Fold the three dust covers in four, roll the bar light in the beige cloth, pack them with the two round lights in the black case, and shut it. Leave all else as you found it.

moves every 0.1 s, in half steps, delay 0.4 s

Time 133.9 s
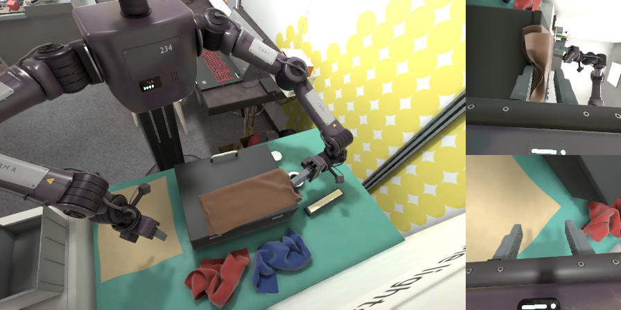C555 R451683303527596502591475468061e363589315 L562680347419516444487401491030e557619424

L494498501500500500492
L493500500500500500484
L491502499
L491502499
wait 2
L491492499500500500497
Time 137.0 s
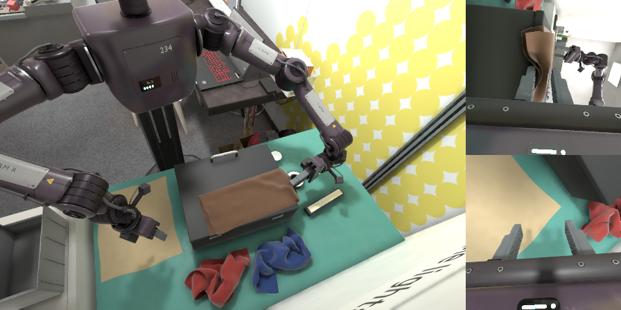C555 R450683303527596502591475468061e363590315 L562680347418516444487401490022e557620424

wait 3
L498498503500500500480
hold
hold
L497496501
hold
hold
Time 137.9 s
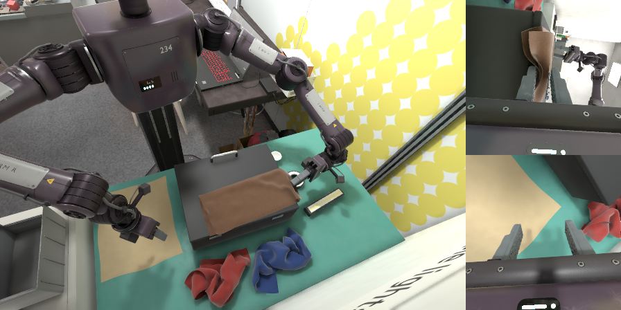C555 R451683303527596502591475468061e363590315 L562680347418516444487401490020e557619424

L496498502
hold
hold
L494494501502500494500
L493490500504500486500
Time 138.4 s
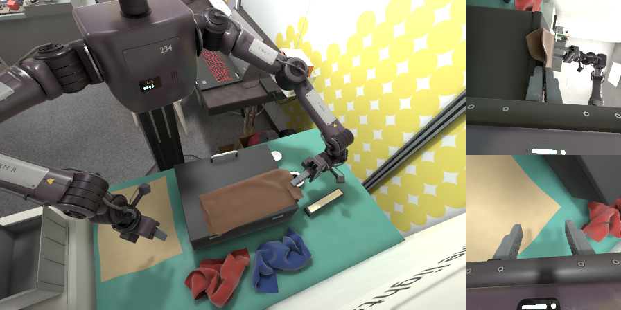C555 R451683303527596502591475468061e363590315 L563680347418516444487401490003e557619424

L490484501504500479500
L490480501507500474500
L490478501509500472500
L487480501507500471500
L487480501507500471500
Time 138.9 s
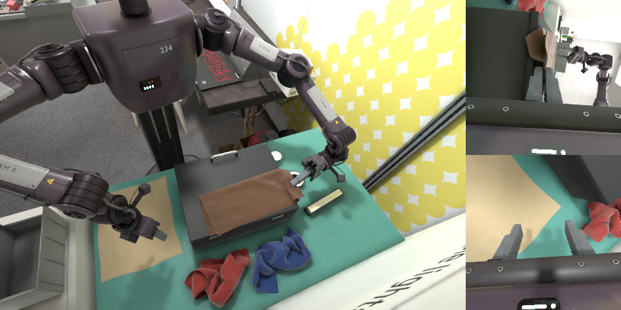C555 R451684303527596502591475468061e363590315 L562679347420523445480403488003e558617426

L490478501509500472500
L493482500507500478500
L496486499504500483500
hold
L497496501
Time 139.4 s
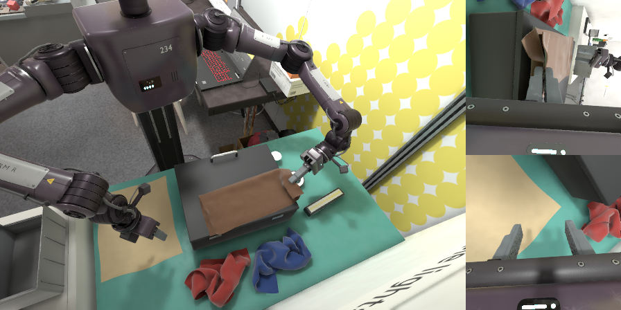C555 R451683303527596502591475468061e363590315 L559673346430547447455413482003e562613440

hold
hold
hold
hold
R499494502 L496494502
R499484502e504486498 L498484503e500486493
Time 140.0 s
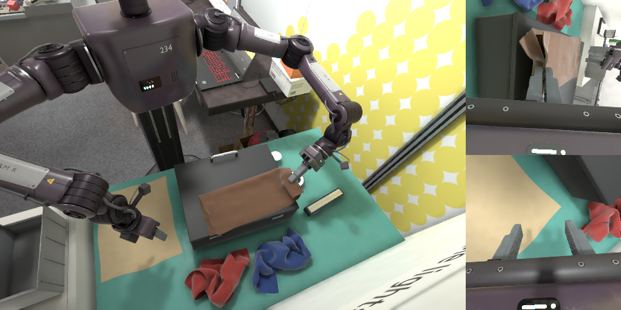C555 R451683303527596502591475468061e363590315 L559671346435556448447418479003e562610444

R497470501e507470497 L499470502e499470490
R497460501e507460497 L499460502e499460490
R498452503e504458498 L496452502e500458493
R498446503e503456499 L496444502e501456496
R497452501e504458498 L498452503e500458493
R497460501e507458497 L499458502e499458490
R499460502e507458497 L497460501e499460490
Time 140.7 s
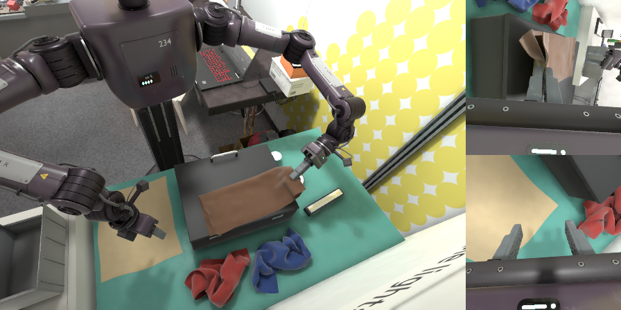C555 R451677303527596502591475468061e363584315 L559665346435555448447418479003e562605444

R499460502e507460497 L497458501e500460493
R499460502e504462498 L496460502e500462493
R499460502e504462498 L498460503e498462492
R497458501e507458497 L498458503e499460490
R497456501e507458497 L496456502e499458490
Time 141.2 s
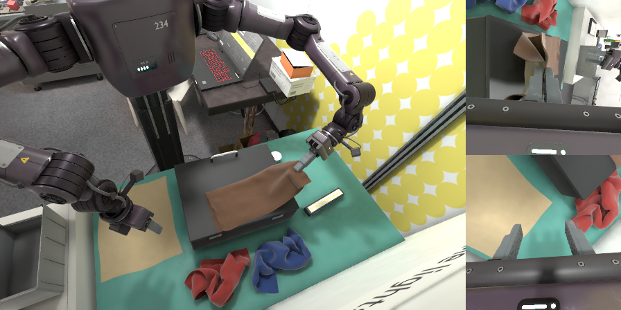C555 R451665303527596502591475467061e363572316 L559652346435556448447418479003e563593445

R499456502e507458497 L497456501e499458490
R498460503e507458497 L497458501e499458490
R498468503e508460495 L496466502e499460490
R497478501e508472495 L498478503e499472490
Re507488497
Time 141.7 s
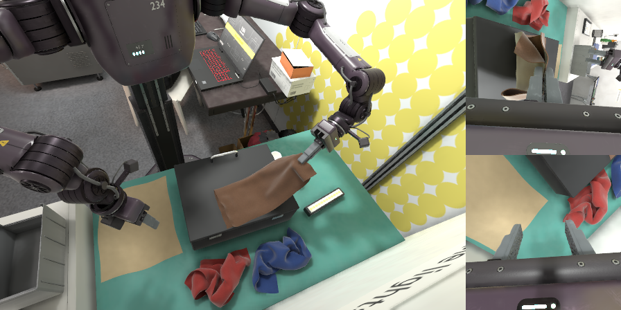C555 R451653303527596502591475468061e363560316 L559641346435556448447418479003e563581445

hold
R499498502
hold
L496496502
hold
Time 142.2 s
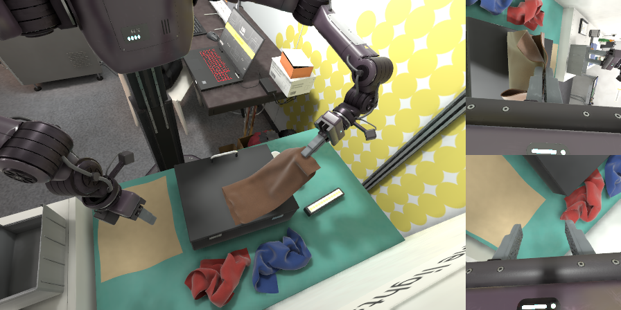C555 R450646303527596502591475468061e363552315 L559634346435556448447418479003e562573444

hold
hold
L499496504500500493500
L500492507497500486500
L501486513493500478500
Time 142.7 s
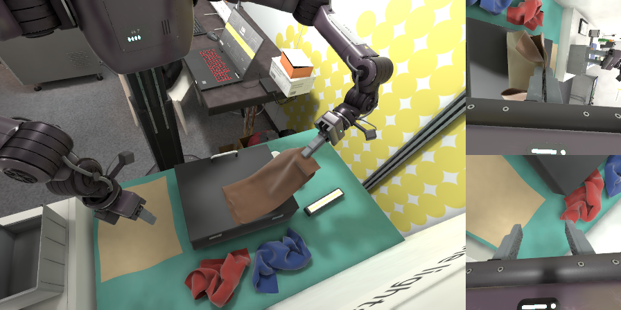C555 R451646303527596502591475468061e363552315 L559634346435556448447418479003e562573444

L502484516491500473500
L505482518491500470500
L508482517492502471500
L510482518491502473500
L511484517490500472500
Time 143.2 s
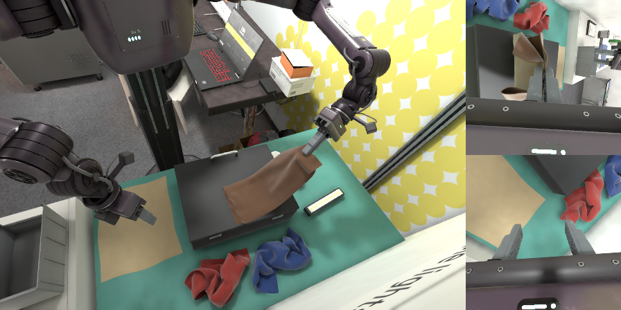C555 R451646303527596502591475468061e363552315 L560632348442562446436425482003e563572450

L511486519491500470500
L510484521492502471500
L510484521492504471500
L512484522491508473500
L514484523493512474500
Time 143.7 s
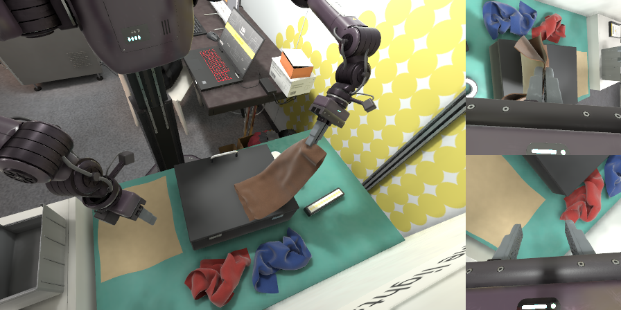C555 R451646303527596502591475468061e363552315 L563628352460571441418444488003e561567462

L516484527496512473500
L517484528496514473500
L517484528495514475500
L519484529495514475500
L519486529494514472500
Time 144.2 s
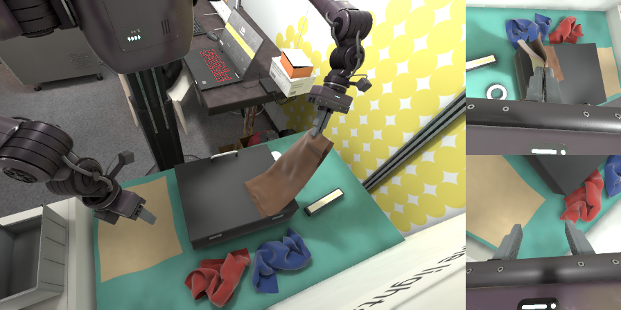C555 R451646303527596502591475468061e363552315 L567624358476575438406467498003e559563472

L521486530494514472500
L520488532496514473500
L518490531495514475500
L515490531495516475500
L514492533498520477500
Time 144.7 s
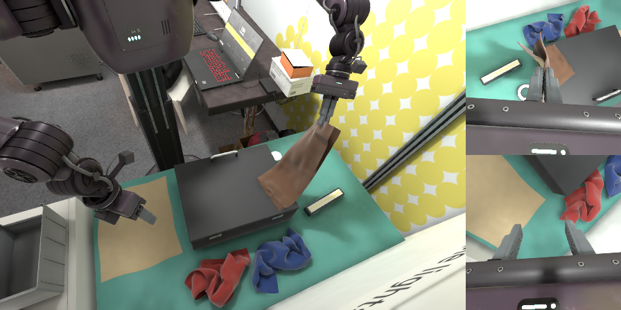C555 R451646303527596502591475468061e363552315 L573620366487577437401492512003e555560479

L513492535502522482500
L514494538504524483500
L514494538502526482500
L514494540502524482500
L513494542504524483500
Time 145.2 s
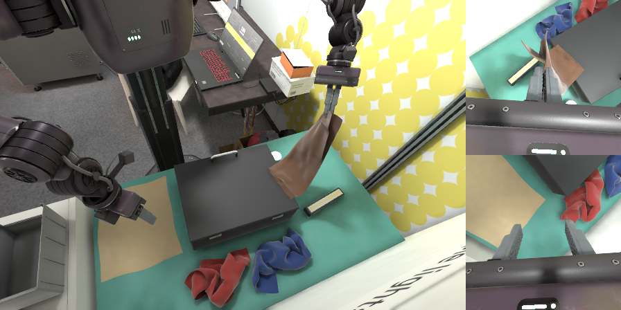C555 R451646303527596502591475468061e363552315 L579618376494577437406517530003e550556488

L513494542504524483500
L512496544502524482500
L512496544502524482500
L511496545504524483500
L508496543505524482500
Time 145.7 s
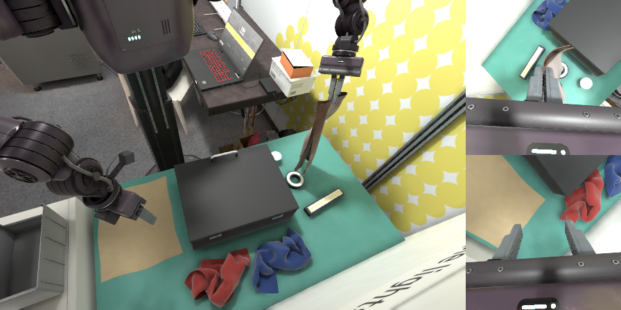C555 R451646303527596502591475468061e363552315 L583617387492580441420530552003e548554492

L507496545503524481500e488498514
L504496545502524482500
L502496544504524483500
L499496545504524483500
L496498543502524482500
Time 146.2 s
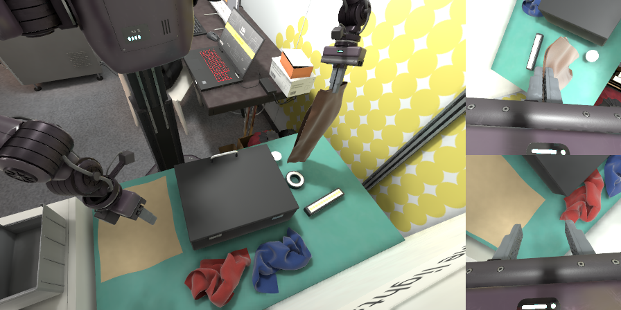C555 R451646303527596502591475468061e363552315 L586616398492583445438540568003e545551495

L492498542503520485500
L489498543504514491500
L488500545502508497500
L485502545
L486502548503500499500
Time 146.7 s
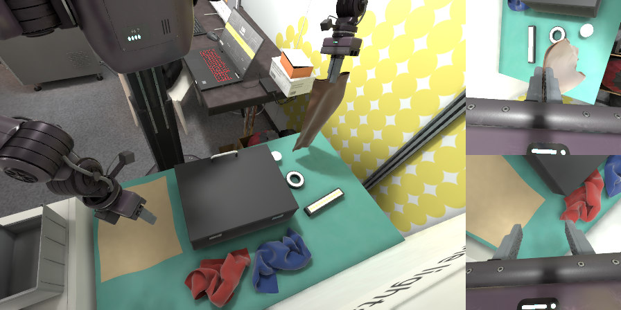C555 R451646303527596502591475468061e363552315 L587616411494586449464546581003e538548501

L484504550
L482506550502500501500
L482506550502500501500e473494516
L481506552503500502500e473496516
L481508555
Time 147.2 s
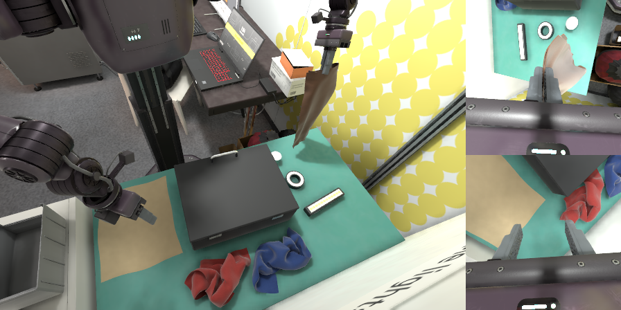C555 R451646303527596502591475468061e363552315 L584617423494587450468545583003e532544505

L479510553
L478508552503502499500
L480506545
L486504532502500501500
L492502516
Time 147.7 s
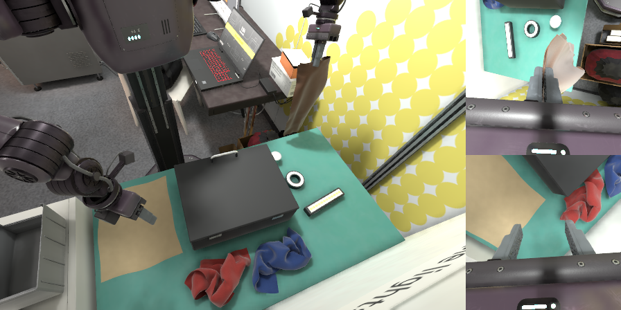C555 R451646303527596502591475468061e363552315 L580619437493587452467543584003e522542510

hold
hold
hold
hold
hold
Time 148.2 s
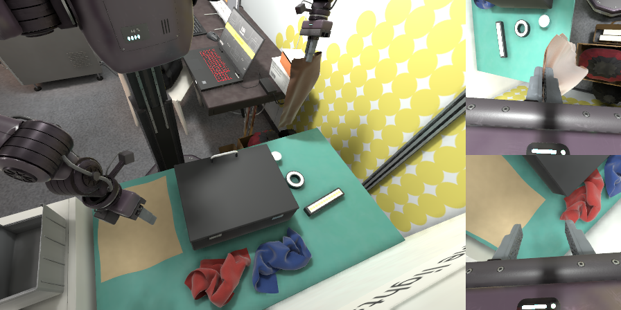C555 R451646303527596502591475468061e363552315 L576621445492588453467542585003e516539512

hold
hold
hold
hold
hold
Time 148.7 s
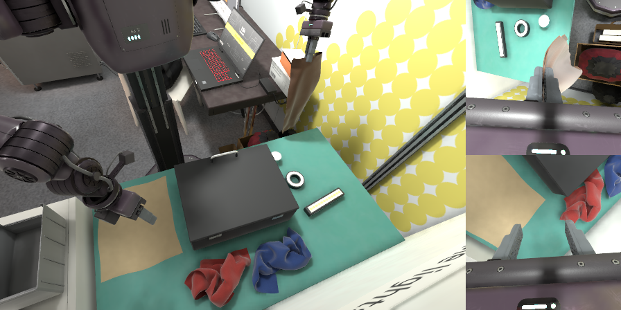C555 R451646303527596502591475468061e363552315 L576621445492588453467542585003e516539512

hold
hold
hold
hold
hold
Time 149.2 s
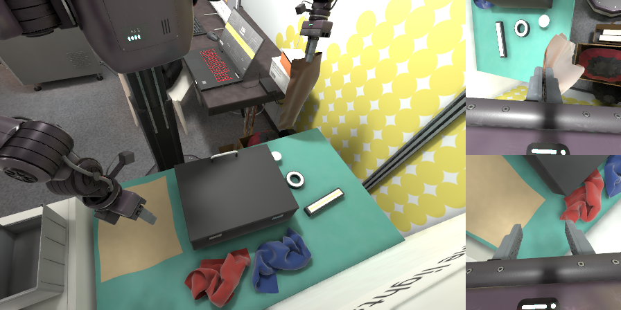C555 R451646303527596502591475468061e363552315 L577621445492588453467542585003e516539512

hold
hold
hold
hold
hold
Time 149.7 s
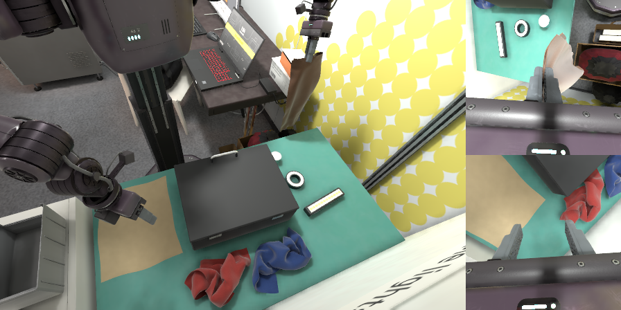C555 R451646303527596502591475468061e363552315 L577621445492588453467542585003e516539512

hold
hold
hold
hold
hold
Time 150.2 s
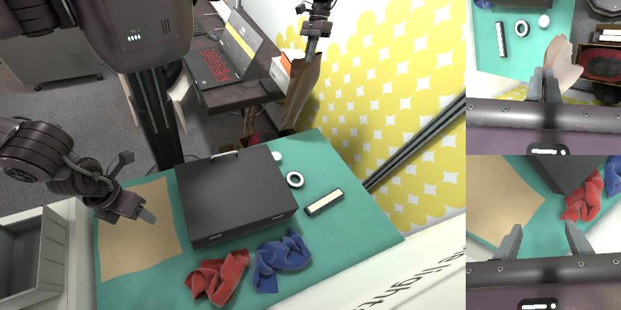C555 R451646303527596502591475468061e363552315 L576621445492588453467542585003e516539512

hold
hold
E503500
E520501
E549502
E582504
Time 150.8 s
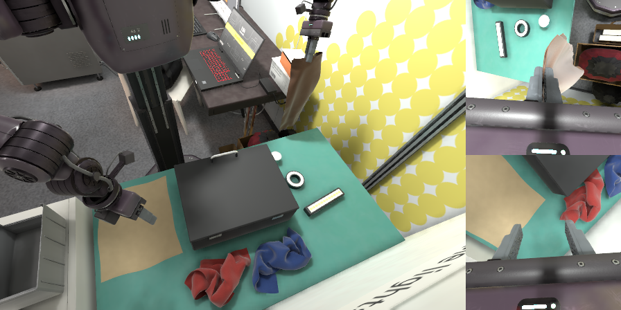C555 R451646303527596502591475468061e363552315 L576621445492588453467542585003e516539512

E611505
E629507
E632507
E621506
E596505
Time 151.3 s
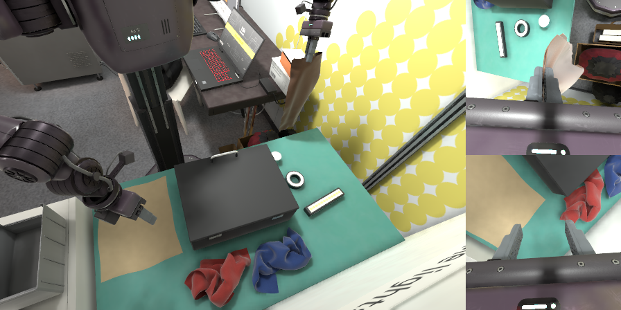C555 R451646303527596502591475468061e363552315 L576621445492588453467542585003e516539512

E561503
hold
hold
hold
hold
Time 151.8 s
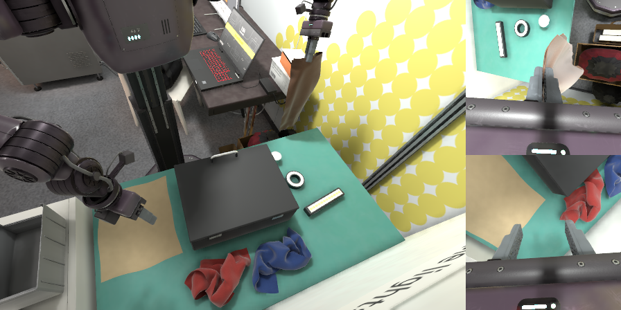C555 R451646303527596502591475468061e363552315 L577621445492588453467542585003e516539512

hold
hold
hold
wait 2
L498508502502500500500
L502520504504500502500
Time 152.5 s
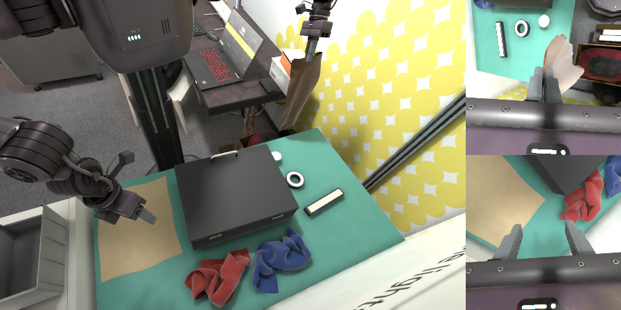C555 R451646303527596502591475468061e363552315 L577621445492588453467542585003e516539512

L506534506508500502500
L506544506510500502500
L506546506510500504500
L506546506510500504500
L506546504510500504500
L504546504510500504500
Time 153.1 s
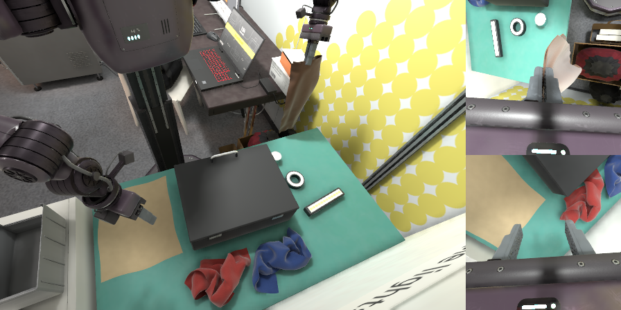C555 R451646303527596502591475468061e363552315 L577626446491589456467539586003e519539511

L504546502512500503500
L504546502512500503500e535522482
L502546500510500504500
L502546500510500502500
L500546500510500502500
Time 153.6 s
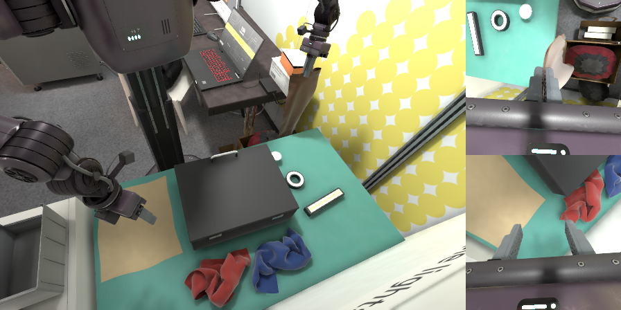C555 R451646303527596502591475468061e363552315 L580639447487593465465529589003e529541506

L498546500510500504500
L498548498510500504500
L498550498510500502500
L498550496510500502500
L500550494508500504500
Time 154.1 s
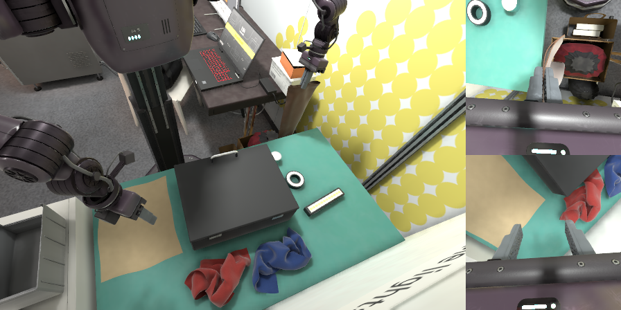C555 R451646303527596502591475468061e363552315 L581653447484595475465519592003e538547500

L502548494508500504500
L500544494510500504500
L500540492510500502500
L501536488510500502500
L503532484508500502500
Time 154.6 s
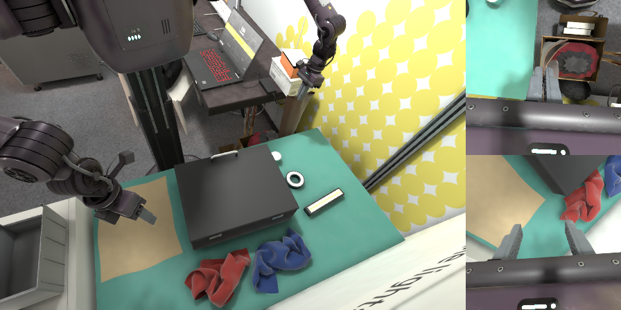C555 R451646303527596502591475468061e363552315 L582667446480597483464509593003e547553492

L507530478506500502500
L509528472506500502500
L510524464506500502500
L514520457506500502500
L516516455506500502500
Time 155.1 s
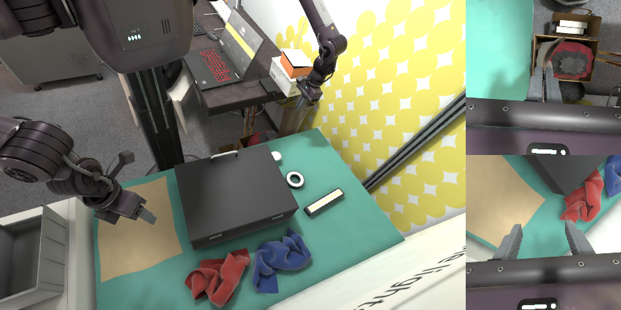C555 R451646303527596502591475468061e363552315 L583679443478597492464500593003e553561483

L516510455506500502500
L514502455
L514498455
L514496455498500498500
L514494453
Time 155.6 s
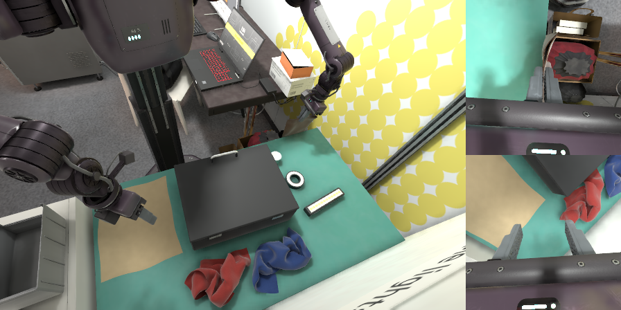C555 R451646303527596502591475468061e363552315 L587686432475597497464494593003e558571470

L516494455498500498500
L516492455498500498500e506506452
L514492455496500498500
L514486455496500498500
L512482459496500498500
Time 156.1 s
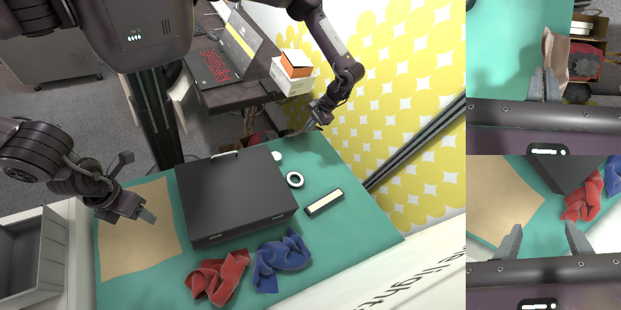C555 R451646303527596502591475468061e363552315 L592686419475597497464493593003e560576459

L512478459496500496500
L512476461496500498500
L509478468496500498500
L505482478
L500490490
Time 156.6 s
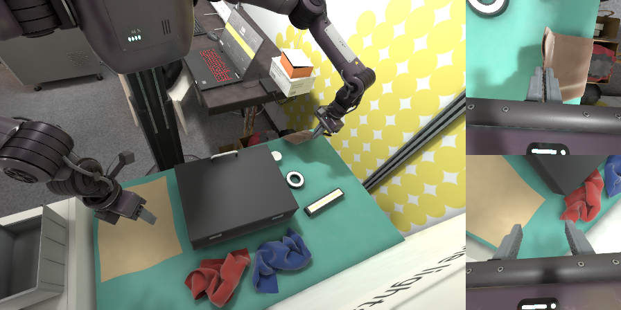C555 R451646303527596502591475468061e363552315 L597684407476597494464497593003e561577448

L498494498498500500500
hold
hold
hold
hold
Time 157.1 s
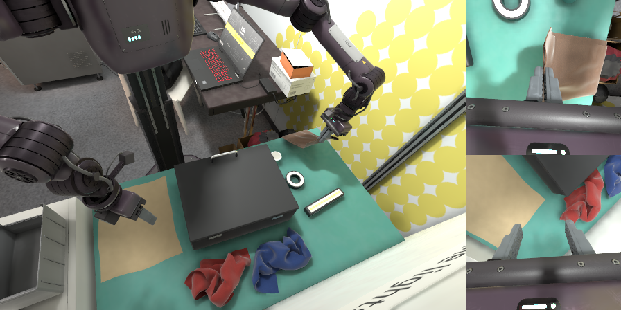C555 R451646303527596502591475468061e363552315 L600679399478597492464500593003e562577444

hold
hold
L496498502
hold
hold
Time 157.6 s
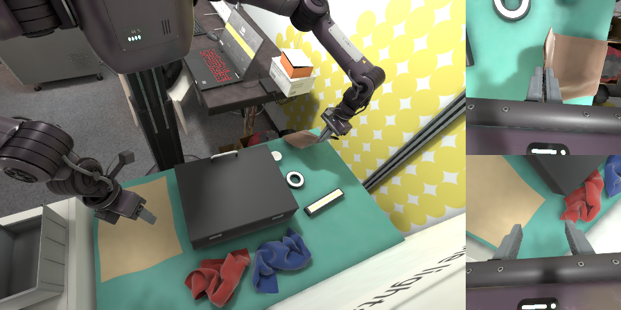C555 R451646303527596502591475468061e363552315 L600679399478597491464500593003e562577444

hold
hold
hold
hold
hold
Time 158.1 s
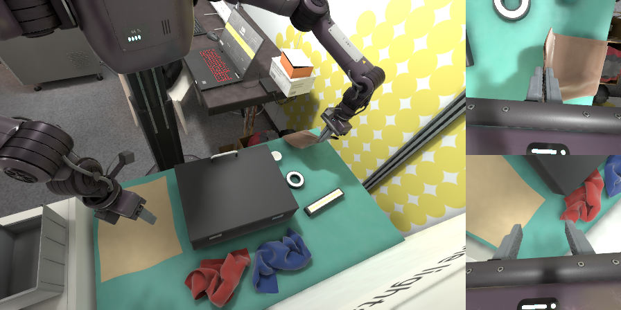C555 R451646303527596502591475468061e363552315 L600679399478597491464500593003e562577444

hold
hold
hold
L498496496
L500492490
L501490484498500498500
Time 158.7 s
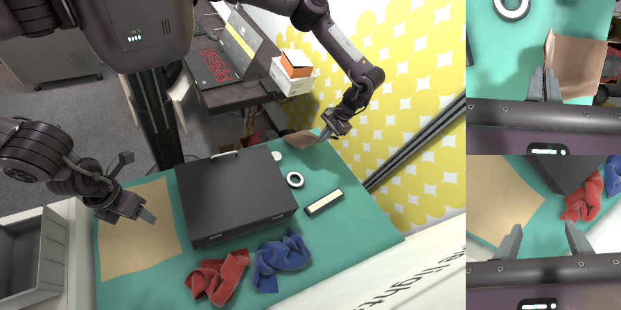C555 R451646303527596502591475468061e363552315 L600679399478597491464500593003e562577444

L503488480496500498500
L505488478496500498500
L505488478496500498500
L503488482496500498500
L501490488
hold
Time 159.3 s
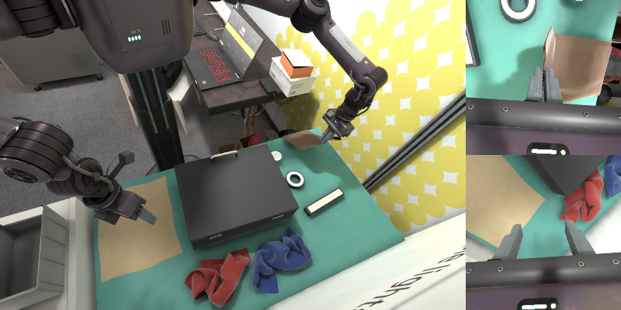C555 R451646303527596502591475468061e363552315 L601678396478597489464502593003e562576442

L496498500
hold
hold
hold
hold
